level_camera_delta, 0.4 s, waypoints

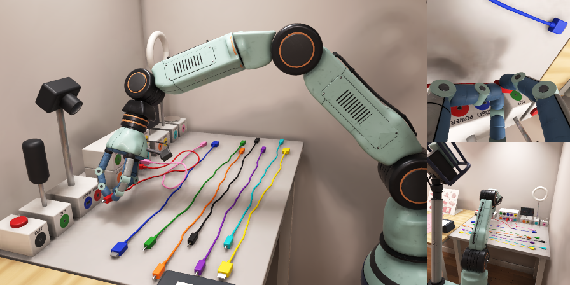R -230 392 744, -27 85 -45, -45 -52 -72, 3, tips 0 -5 133, 11 3 145, -11 4 146. Base. Camera 446, -1 35 94, 100 2 0

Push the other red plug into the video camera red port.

R508490505502537499497t500501499i482493490m519492489
